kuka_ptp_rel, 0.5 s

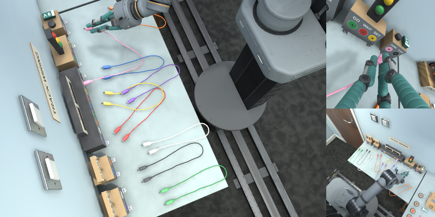R joints 79 -65 73 116 29 -84 115, 609 -310 90, 83 -29 -48, 45 -15 88, 14. Torso joints 839. Base. Camera 575 348 1078, -10 -25 -96, -93 37 0

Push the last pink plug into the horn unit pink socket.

PTP_REL {A1 -2.75, A2 23.35, A3 7.03, A4 -27.45, A5 -51.13, A6 21.27, A7 2.27}
GRIP(0.1)
